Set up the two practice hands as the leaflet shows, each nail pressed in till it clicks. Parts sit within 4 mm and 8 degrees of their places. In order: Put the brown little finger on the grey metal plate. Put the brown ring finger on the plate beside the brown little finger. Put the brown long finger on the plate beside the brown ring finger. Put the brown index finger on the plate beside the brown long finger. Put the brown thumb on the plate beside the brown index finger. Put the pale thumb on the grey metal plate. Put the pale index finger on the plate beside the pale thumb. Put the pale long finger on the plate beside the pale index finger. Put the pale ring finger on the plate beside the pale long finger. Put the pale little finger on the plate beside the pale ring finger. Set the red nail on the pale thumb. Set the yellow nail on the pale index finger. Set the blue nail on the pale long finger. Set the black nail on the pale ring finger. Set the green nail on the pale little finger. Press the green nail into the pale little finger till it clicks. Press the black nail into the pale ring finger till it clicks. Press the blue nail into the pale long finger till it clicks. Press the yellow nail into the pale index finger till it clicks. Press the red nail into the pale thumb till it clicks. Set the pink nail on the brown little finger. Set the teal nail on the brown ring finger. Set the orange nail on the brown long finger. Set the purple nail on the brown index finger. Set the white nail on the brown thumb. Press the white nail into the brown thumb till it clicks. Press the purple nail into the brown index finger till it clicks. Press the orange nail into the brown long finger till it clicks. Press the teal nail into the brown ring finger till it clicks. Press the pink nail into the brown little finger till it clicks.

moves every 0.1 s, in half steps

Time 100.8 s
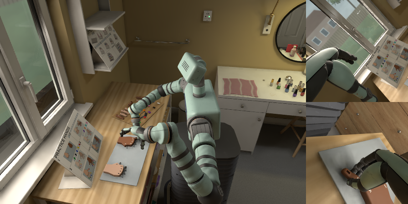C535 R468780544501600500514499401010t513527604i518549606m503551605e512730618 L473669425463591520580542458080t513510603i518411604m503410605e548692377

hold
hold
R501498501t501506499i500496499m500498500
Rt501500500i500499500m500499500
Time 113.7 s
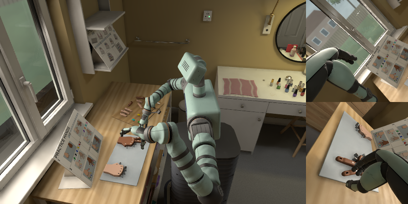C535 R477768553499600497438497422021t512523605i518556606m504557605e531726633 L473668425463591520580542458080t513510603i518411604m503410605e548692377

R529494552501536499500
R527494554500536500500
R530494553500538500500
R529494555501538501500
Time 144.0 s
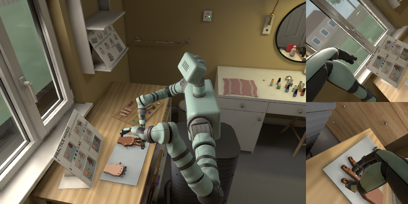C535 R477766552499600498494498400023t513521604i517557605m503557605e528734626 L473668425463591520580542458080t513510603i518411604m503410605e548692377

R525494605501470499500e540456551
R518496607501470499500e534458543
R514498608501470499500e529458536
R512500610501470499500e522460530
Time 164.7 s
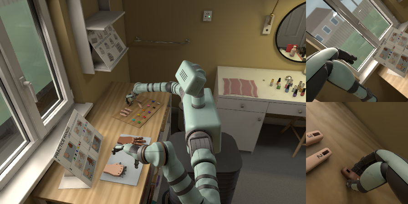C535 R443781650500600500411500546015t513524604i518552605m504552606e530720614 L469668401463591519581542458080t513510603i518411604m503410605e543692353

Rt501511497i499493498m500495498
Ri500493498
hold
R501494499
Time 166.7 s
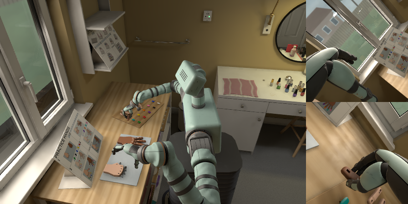C535 R446767584501600501400501504015t513524604i518552605m503552605e536719615 L469668401463591519581542458080t513510603i518411604m503410605e543692353

R508500395499478501500
R506502396499480499500t500511497
R506502396499480499500
R508504395497480500500
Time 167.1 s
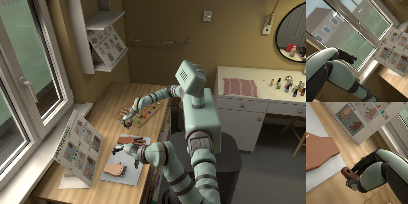C535 R447768560500600501401500488015t513524604i518552605m503552605e528727609 L469668401463591519581542458080t513510603i518411604m503410605e543692353

R508506395497480500500
R506504396500480500500
R507504399500480500500
R505506403500482500500
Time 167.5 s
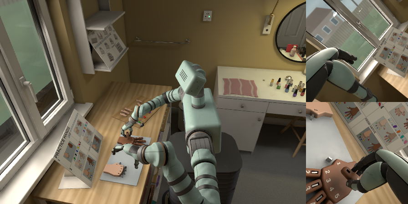C535 R448770537500600501404501473015t513524604i518552605m503552605e519735599 L468669401463591519581542458080t513510603i518411604m503410605e543692353

R506506415497484500500
R506506430497486500500
R505504449500490500500
R505500467500494500500
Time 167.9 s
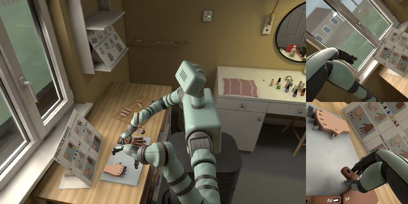C535 R449771520501600501407501463015t513524604i518552605m503552605e512739589 L468669401463591519581542458080t513510603i518411604m503410605e543692353

R503500484499496501500
hold
hold
hold
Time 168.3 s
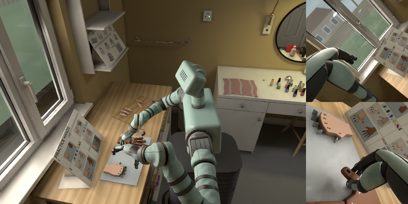C535 R449772518500600500408500462015t513524604i518552605m503552605e512740588 L469669401463591519581542458080t513510603i518411604m503410605e543692353

hold
hold
R502496504
hold
R503498503
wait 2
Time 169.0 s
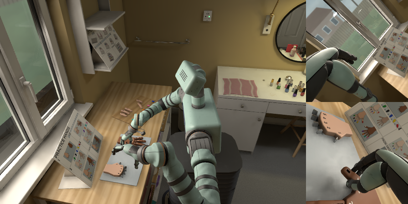C535 R450772518500600500408500462015t513524604i518552605m503552605e512740588 L469669401463591519581542458080t513510603i518411604m503410605e543692353

R501504501500498500500
R500510500500496500500
R500512500500494500500
R501512501
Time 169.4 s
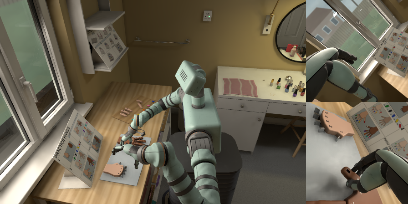C535 R449774518500600501409500459015t513524604i518552605m503552605e512740588 L468669401463591519581542458080t513510603i518411604m503410605e543692353

R501514501
R503516500
R503514500
R501514501
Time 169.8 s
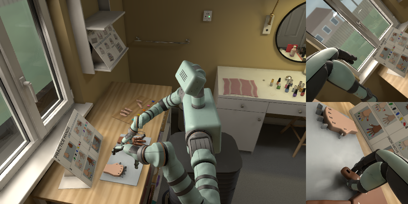C535 R449778518500600500409500459015t512524604i518552605m503552606e513741588 L469669401463591519581542458080t513510603i518411604m503410605e543692353

R500514503
R501510501
R504504501
hold
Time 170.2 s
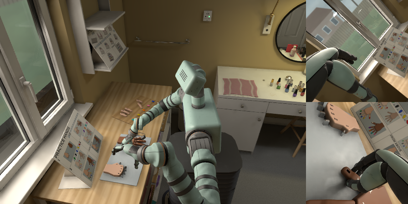C535 R449781518500600500409500459015t512524604i518552605m503552606e514742588 L468669401463591519581542458080t513510603i518411604m503410605e543692353

hold
R501498501t500508498i500495498m500497499
Rt500503500i500498500m500499500
Rt500499500i500501500m500501500
Rt500499500i500501500m500501500
Rt500498500i500502500m500502500
Rt500498500i500503500m500503500
Rt500496500i500506500m500507500
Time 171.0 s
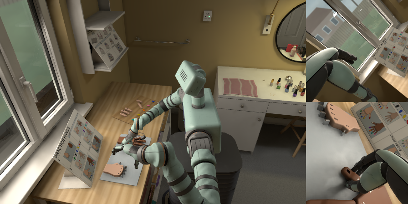C535 R449781518500600500409500459020t512521605i518554606m503554606e514742588 L468669401463591519581542458080t513510603i518411604m503410605e543692353

Rm500507500
Rt501499500m500506499
hold
Rm500500499
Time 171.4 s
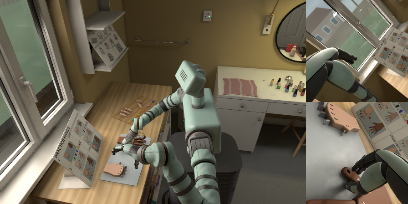C535 R449781518500600500409500459028t513519605i518559605m503560605e514742588 L469669401463591519581542458080t513510603i518411604m503410605e543692353

Rm500498500
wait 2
R501484501
R502468504500498500500
R500454516500496500500
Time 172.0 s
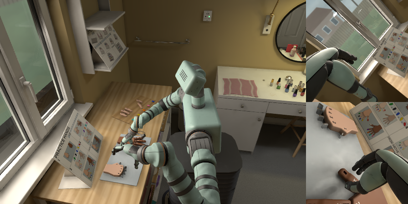C535 R449776519500600500409500458027t513519605i518559605m503560605e514741588 L468669401463591519581542458080t513510603i518411604m503410605e543692353

R496448531500492500500
R492456560499488499500
R488466586499484499500
R485476599500482500500
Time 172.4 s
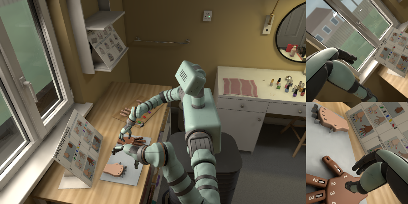C535 R447768533500600500414501449027t513519605i518559605m503559605e515731599 L468669401463591519581542458080t513510603i518411604m503410605e543692353

R484484603500482500500e532454555
R485490604500482500500
R485492604500484500500
R485496604500484500500
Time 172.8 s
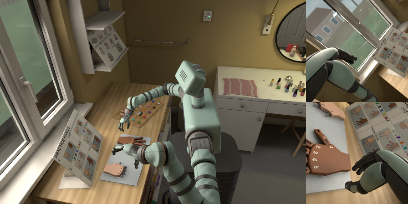C535 R443766557500600500422500438027t513519605i518559605m503559605e521721610 L469668401463591519581542458080t513510603i518411604m503410605e543692353

R482498605500482500500
R482500605500482500500
R485502604500482500500e503496503
R486504603500482500500
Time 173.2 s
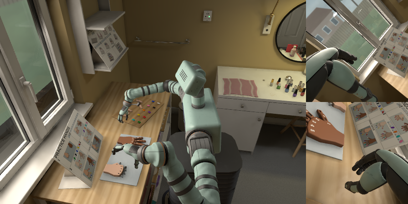C535 R439767580501600499431500427027t513519605i518559605m503559605e524717613 L469668401463591519581542458080t513510603i518411604m503410605e543692353

R485506602501482501500
R485508599503482500500
R485510596503484500500
R487510584503486500500
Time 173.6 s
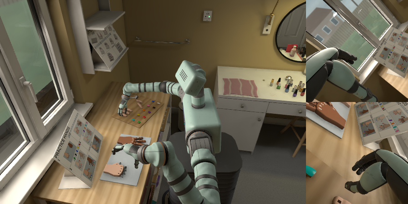C535 R435769602500600499441499419027t513519605i518559605m503559605e518717610 L468668401463591519581542458080t513510603i518411604m503410605e543692353

R490508569503488500500
R494504549503490500500
R496502531503494500500
R500500516
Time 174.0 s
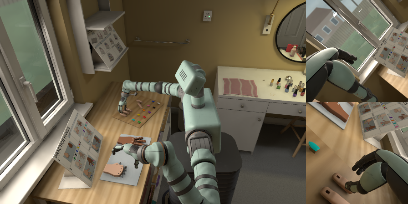C535 R434771612500600499446499416027t513519605i518559605m503559605e510716606 L468668401463591519581542458080t513510603i518411604m503410605e543692353

hold
hold
hold
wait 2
R501496499
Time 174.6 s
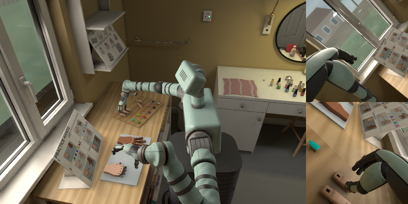C535 R434771612500600500446500416027t513519605i518559605m503559605e509715606 L468668401463591519581542458080t513510603i518411604m503410605e543692353

R503496497
hold
hold
hold
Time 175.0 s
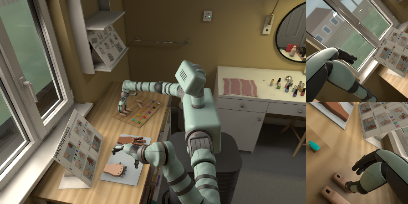C535 R434771612500600500446500416027t513519605i518559605m503559605e510716606 L469668401463591519581542458080t513510603i518411604m503410605e543692353

R501508499t500502499i500498499
R503520500t500507499i500495499m500499500
R503530500t500501500i500499500m500500501
R501534501t500504500i500498500m500499500
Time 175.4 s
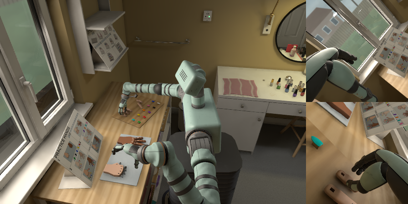C535 R434777612500600500446500416022t513523604i518556605m503559605e508717604 L469668401463591519581542458080t513510603i518411604m503410605e543692353

R500530500t500497500i500502500m500499500
R501520499500500500500t500498500i500501500
hold
R503500500
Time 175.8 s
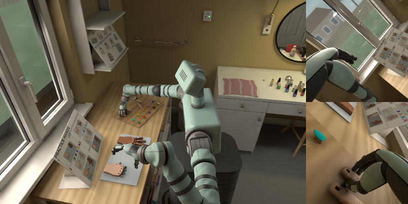C535 R434781612501600500446500416024t513521604i518557605m503558605e506719601 L468668401463591519581542458080t513510603i518411604m503410605e543692353

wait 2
Rt500502500i500499500m500498500
Rt500504500i500496500m500495500
R503496500
Rt500503500i500496500m500495500
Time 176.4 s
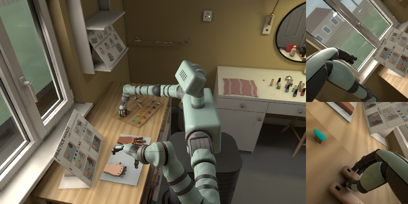C535 R434781612501600500446500416018t513524604i518555605m503555605e506719601 L468668401463591519581542458080t513510603i518411604m503410605e543692353

Rt500498500i500496500m500495500
Rt500502500i500499500m500499500
Rt501507498i500498499m500500499
Rt501513497i499497499m500499499
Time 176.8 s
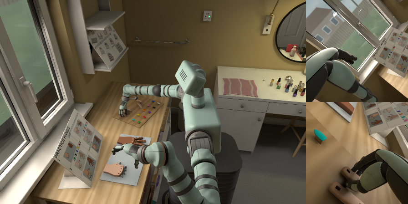C535 R434781612501600500446500416017t513523604i518553605m503553605e506719601 L469668401463591519581542458080t513510603i518411604m503410605e543692353

Rt501511497i499495498
Ri499494498m500496498
Rt500509498i500493498m500495498
hold
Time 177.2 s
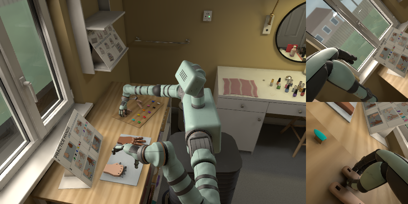C535 R434781612501600500446500416015t513525604i517554605m503553605e506719601 L469668401463591519581542458080t513510603i518411604m503410605e543692353

hold
R503482500
R501468499500498500500
R503456487500492500500
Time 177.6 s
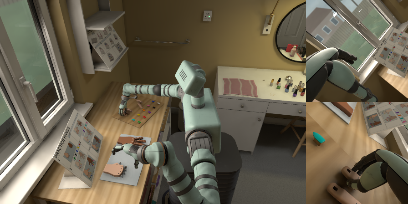C535 R434778612501600500447500415015t513525604i518553605m503553605e507718603 L468668401463591519581542458080t513510603i518411604m503410605e543692353

R505448467500486500500
R508456440500478500500
R510470413500472500500
R511480400497470500500
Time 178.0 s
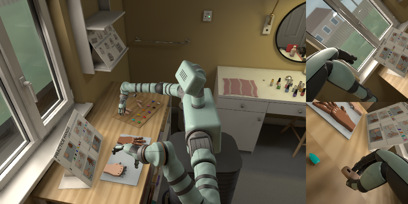C535 R435769599500600501461501408015t513525604i518553605m503553605e511717606 L469668401463591519581542458080t513510603i518411604m503410605e543692353

R512486396497468500500
R511490395499466499500e487504488
R511492395499466499500
R511492395497466500500
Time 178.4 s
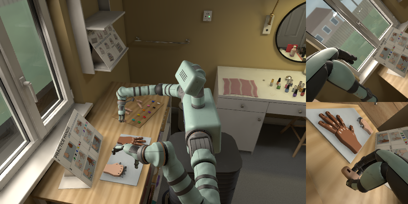C535 R437767576500600501485501401015t513525604i518553605m503553605e509719604 L468669401463591519581542458080t513510603i518411604m503410605e543692353

R511494395497468500500
R512496396499468499500
R512498396500468500500
R512500396500468500500
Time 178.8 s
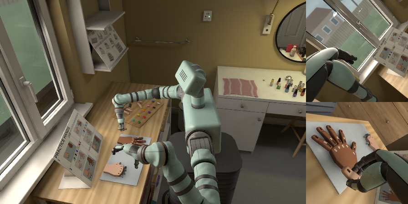C535 R439767553500600501510501401015t513525604i518553605m503553605e503722597 L468668401463591519581542458080t513510603i518411604m503410605e543692353

R511500397497468500500
R511500397497466500500
R511502397500468500500t500511497m501497499
R511504397500468500500
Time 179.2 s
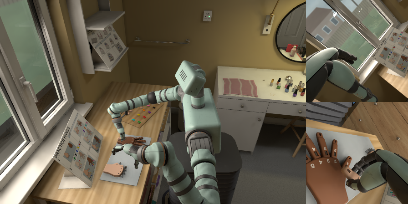C535 R441768529500600501535501406015t513525604i518553605m503553605e494724584 L468669401463591519581542458080t513510603i518411604m503410605e543692353

R511506397499468501500
R512506399499468501500
R513506404500470500500
R509506417500474500500
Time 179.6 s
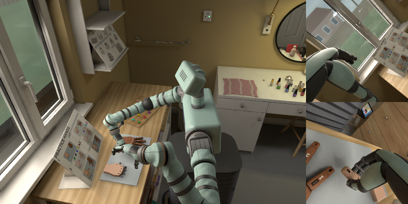C535 R443770506501600501557500418015t512525604i518553605m504553605e485724566 L468669400463591519581542458080t513510603i518411604m503410605e543692353

R509506433499478501500
R507504450499484501500
R505500467499490501500
R505498486
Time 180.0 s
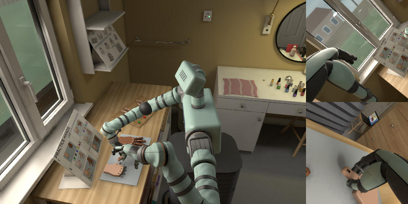C535 R444772494500600501567500426015t512525604i518553605m504553605e482723554 L468669400463591519581542458080t513510603i518411604m503410605e543692353

hold
hold
R501498501
hold
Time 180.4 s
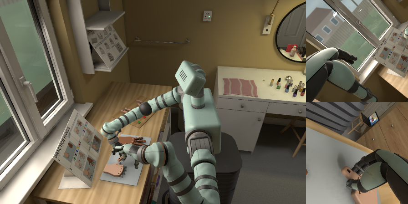C535 R444772493500600500567500426015t512525604i518553605m504553605e482724554 L469669401463591519581542458080t513510603i518411604m503410605e543692353

R501496501500498500500
R503500503
R503506503500496500500
R502508504500494500500
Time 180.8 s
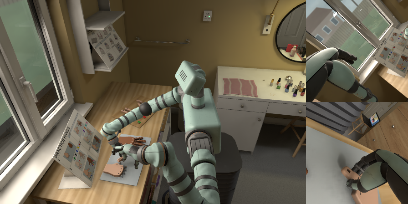C535 R444773493500600500569500428015t512525604i518553605m504553605e482724553 L468669401463591519581542458080t513510603i518411604m503410605e543692353

R500506503500494500500
R501508501500496500500
R503510503499496501500
R503512503t502510497i500495499
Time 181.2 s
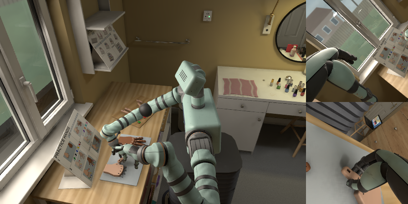C535 R444775494500600500572500430015t512525604i518553605m504553605e483724552 L468669400463591519581542458080t513510603i518411604m503410605e543692353

R503514503
R501514501
R501512501
R503512500
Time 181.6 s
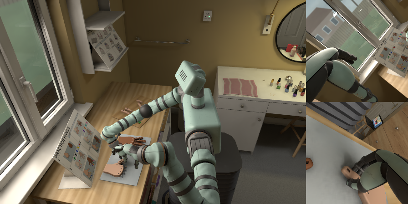C535 R444779494500600500572500431015t513525604i518554605m504553605e483725550 L468669401463591519581542458080t513510603i518411604m503410605e543692353

R503510503
R503504503
hold
hold
